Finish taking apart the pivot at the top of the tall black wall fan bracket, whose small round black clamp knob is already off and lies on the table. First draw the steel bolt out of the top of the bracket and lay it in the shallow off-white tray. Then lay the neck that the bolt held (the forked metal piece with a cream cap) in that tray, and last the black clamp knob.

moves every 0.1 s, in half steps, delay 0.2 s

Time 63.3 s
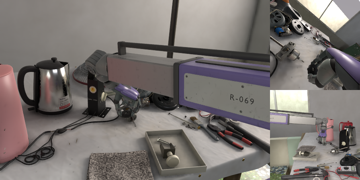C523 R504616465500600500599500516027t515522622i524563623m507564623r492528565l483531557e497561438

R618502476499532498500
R618506476499534498500r500501498
R602522477500530500500
R576546483500522500500
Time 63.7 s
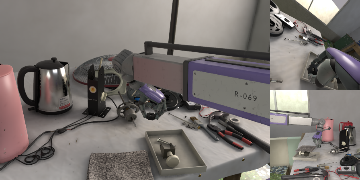C523 R528616460499600500600501492027t515522622i524563623m507564623r492528565l483531556e517562438

R546564489499512498500
R519570496499506498500
R504562499
R503546500
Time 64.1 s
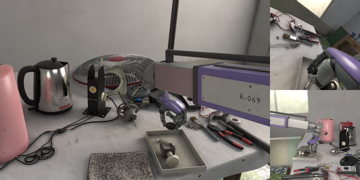C523 R541624457499600500598501479027t515522622i524563623m507564623r492528564l483531556e526569438

R502526499
R502510499
hold
hold
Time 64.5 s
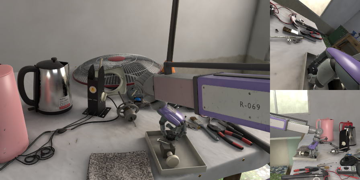C523 R542635457500600500598500478027t515522622i524563623m507564623r492528564l483531556e526578439

R500496500t501515496i498492498m500493497
Rt500505499i499497499m500498499r500500499
R502496499t500499500i500501500m500501500r500500499l500500499
R502492499r499500500l499500500
R503472500i500501500m500501500r499500500l500500501
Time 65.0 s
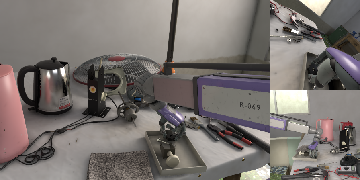C523 R542635457500600500598500478029t515521622i524564623m507565623r492528564l483531556e526577439

R503448500t500499500i500501500m500501500r500500501l500500501
R502418499t500497500i500503500m500503500r501500500
R502396499t500494500i500508500m500508500r500500503l500500502
R502388499t500492500i500513500m500512500r500501506l501499506
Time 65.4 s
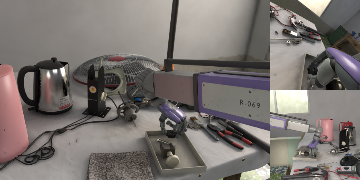C523 R542628457500600500598500478032t515519622i525566623m507567623r492528565l482531556e526569438

R502392499t500491500i499514500m500513500l500501510
R502414499t500491500i499513500m500513500l500501506
R502440499t500493500i499510500m500509500r499502505l500501503
R501468502t500497500i500506500r499502505l500501502
